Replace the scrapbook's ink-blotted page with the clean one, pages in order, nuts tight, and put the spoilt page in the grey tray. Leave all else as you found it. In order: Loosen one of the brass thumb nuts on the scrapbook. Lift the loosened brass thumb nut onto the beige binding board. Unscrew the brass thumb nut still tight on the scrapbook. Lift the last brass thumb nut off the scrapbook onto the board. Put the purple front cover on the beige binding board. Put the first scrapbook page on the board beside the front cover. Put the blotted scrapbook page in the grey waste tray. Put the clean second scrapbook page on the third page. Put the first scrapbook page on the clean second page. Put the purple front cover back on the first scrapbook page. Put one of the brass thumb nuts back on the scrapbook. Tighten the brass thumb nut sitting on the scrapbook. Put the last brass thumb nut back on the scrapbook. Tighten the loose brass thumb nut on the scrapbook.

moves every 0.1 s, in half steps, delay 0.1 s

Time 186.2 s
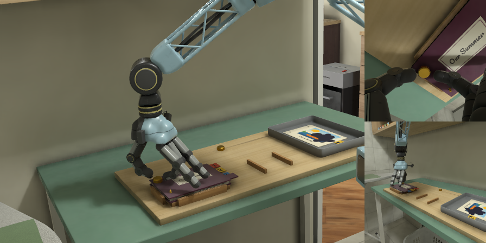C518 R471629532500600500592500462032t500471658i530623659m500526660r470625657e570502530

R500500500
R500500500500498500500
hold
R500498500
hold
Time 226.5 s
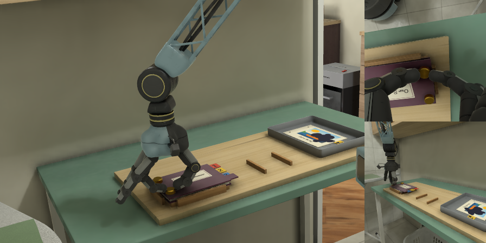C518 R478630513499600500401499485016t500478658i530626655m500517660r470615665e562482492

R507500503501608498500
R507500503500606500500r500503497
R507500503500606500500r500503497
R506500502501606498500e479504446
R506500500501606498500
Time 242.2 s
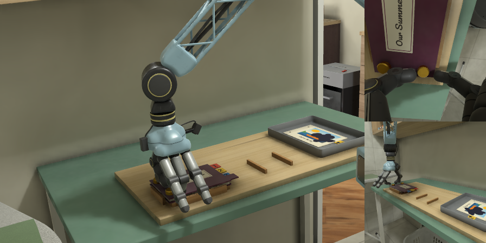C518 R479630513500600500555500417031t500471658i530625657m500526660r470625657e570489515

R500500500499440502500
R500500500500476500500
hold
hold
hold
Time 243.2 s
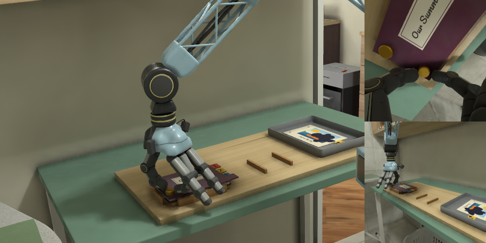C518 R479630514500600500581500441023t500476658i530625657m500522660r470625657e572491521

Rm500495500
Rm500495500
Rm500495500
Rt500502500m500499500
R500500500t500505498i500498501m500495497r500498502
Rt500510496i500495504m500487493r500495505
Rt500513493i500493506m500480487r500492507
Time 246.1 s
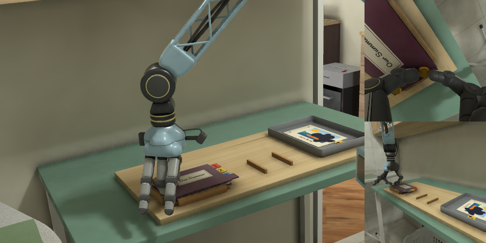C518 R479630513499600500467500405017t500477658i530626655m500517661r470626656e566485505

R504502502500606500500
R506502502501606498500
R506502502501606498500
R506502502500608500500
R506502502500608500500e482496449
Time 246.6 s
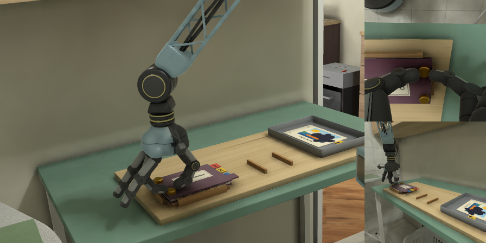C518 R479630514500600500405500470017t500477658i530626655m500517661r470626656e562483494

R506502502500610500500
R504502500501610498500
R504502500501610498500
R504502500501610498500
R504502500502610501500
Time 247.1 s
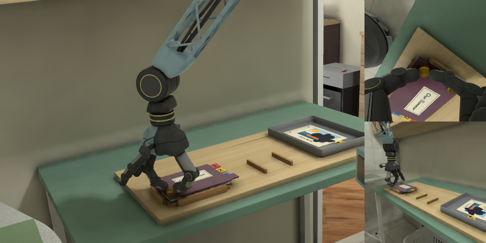C518 R479630514500600500420500561016t500477658i530626655m500517661r470626656e558482482

R504502500502610501500
R503502499501608498500
R503502499501606498500e478510445
R503502499501602498500
R501502498502594501500
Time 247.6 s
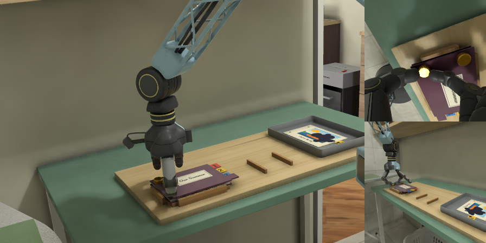C518 R479630514500600500503500600016t500477658i530626655m500517661r470626656e554484470

R501502498502588501500
R501502498502586501500
R500502500501570498500
R501502498500538500500
R501500498500512500500
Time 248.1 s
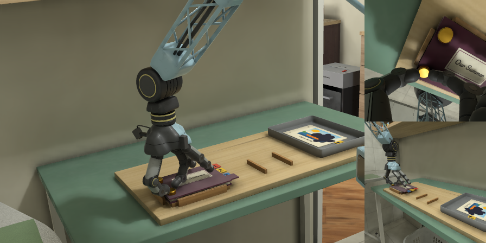C518 R479630514500600500567500574015t500477658i530626655m500516661r470626656e550486460

hold
hold
Rt500511494i500500501m500481489
Rt500504498m500492496
Rt500499500i500499500m500500501
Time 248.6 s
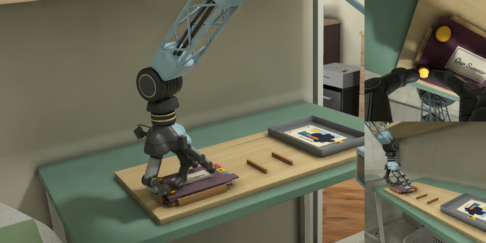C518 R479630514500600500568500573015t500477658i530627655m500516661r470626656e550486460

Ri500500499m500501500
Rt500499500i500500499
Rt500498500m500502500
R500500500t500496500m500503500
Rt500494500i500501500m500509500
Rt500493500m500509499r500499501
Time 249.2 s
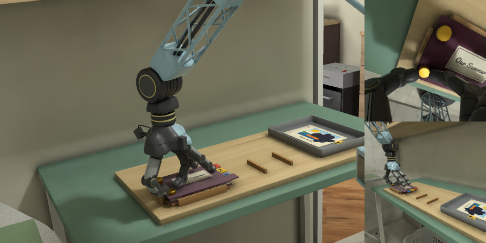C518 R479630514500600500568500573019t500475658i530625656m500518661r470626656e550486460

Rt500496500i500499501
Rt500499500
Rt500501500i500499501
hold
hold
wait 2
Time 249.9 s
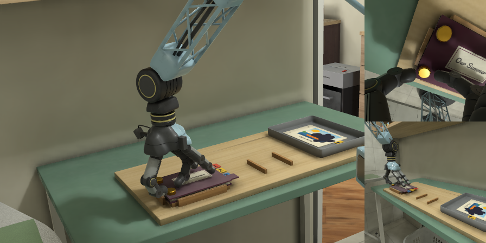C518 R479630514500600500568500573032t500471658i530625657m500527660r470625657e550486460

Re504498510
Re507494520
Re508492527
R500492500e511490524
R501472498
R505450498
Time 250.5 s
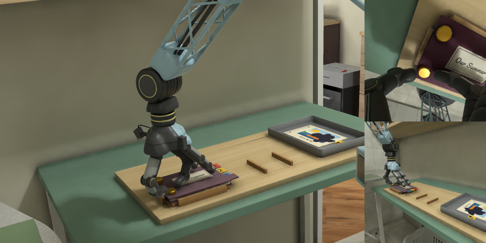C518 R479630514500600500568500573032t500471658i530625657m500527660r470625657e551485464

R516434492
R532430485
R551426478
R564422472
R567420470
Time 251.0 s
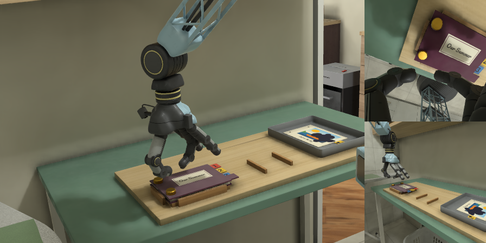C518 R485614511499600500568500573032t500471658i530625657m500527660r470625657e562474461

R561428474
R546444478
R532462485
R516482492
hold
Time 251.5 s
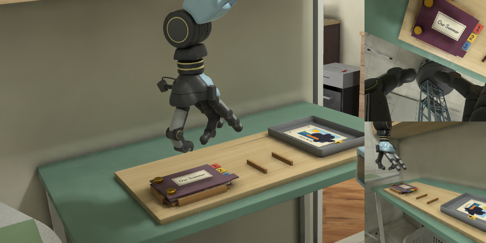C518 R498598505499600500568500573032t500471658i530625657m500527660r470625657e580462457

hold
hold
hold
hold
hold
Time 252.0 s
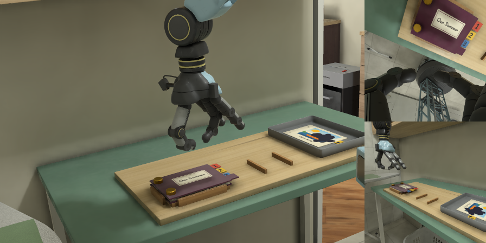C518 R499598505500600500568500573032t500471658i530625657m500527660r470625657e580462457

hold
hold
hold
hold
hold
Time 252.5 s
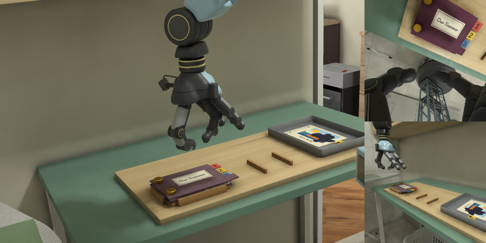C518 R499598505500600500568500573032t500471658i530625657m500527660r470625657e580462457

done
